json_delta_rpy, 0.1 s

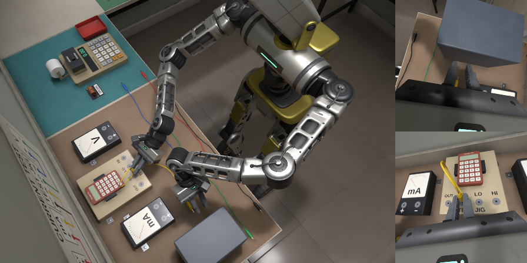R 635 -62 88, 76 12 -64, 15 -99 0, 10. L 529 203 142, 0 57 -82, 100 0 0, 21. Base. Camera 703 400 1182, -28 -37 -89, -81 59 1

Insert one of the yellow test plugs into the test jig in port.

{"right": {"position": {"x": 0.0, "y": 0.3, "z": -1.9}, "grip": 0.00}}
